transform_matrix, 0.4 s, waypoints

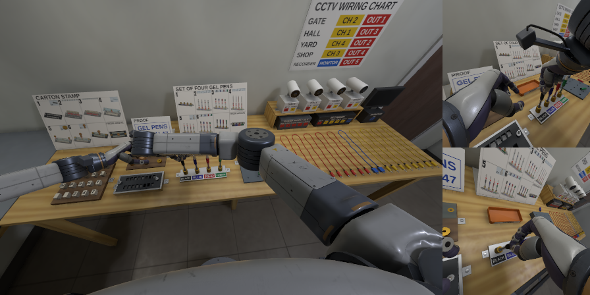R 540 123 138, 1 0 -100, 76 -65 0, 0, tips 15 40 123, 22 44 121, 5 60 126, -10 43 56, -22 42 51. L 533 250 175, 3 -73 -68, -92 24 -30, 10, tips 15 -29 124, 15 -64 125, 7 -44 74, -10 -40 66, -21 -39 60. Base. Head -7 49. Camera 128 -8 656, 66 -8 -75, -12 -99 0
right matrix: 0.653 0.757 0.005 0.540 0.757 -0.653 0.000 0.123 0.003 0.004 -1.000 0.138; gripper: 0.000; thumb: 0.015 0.040 0.123; index: 0.022 0.044 0.121; middle: 0.005 0.060 0.126; ring: -0.010 0.043 0.056; little: -0.022 0.042 0.051
left matrix: -0.386 -0.922 0.029 0.533 -0.636 0.243 -0.733 0.250 0.668 -0.302 -0.680 0.175; gripper: 0.010; thumb: 0.015 -0.029 0.124; index: 0.015 -0.064 0.125; middle: 0.007 -0.044 0.074; ring: -0.010 -0.040 0.066; little: -0.021 -0.039 0.060
base: 0.000 0.000 0.000
head: -0.120 0.849

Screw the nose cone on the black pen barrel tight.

right matrix: 0.651 0.759 -0.001 0.540 0.759 -0.651 0.000 0.120 0.000 0.000 -1.000 0.137; gripper: 0.021; thumb: 0.015 0.030 0.123; index: 0.024 0.065 0.124; middle: 0.005 0.068 0.125; ring: -0.010 0.041 0.060; little: -0.022 0.041 0.054
left matrix: -0.386 -0.922 0.029 0.533 -0.636 0.243 -0.732 0.249 0.668 -0.301 -0.681 0.175; middle: 0.006 -0.044 0.073
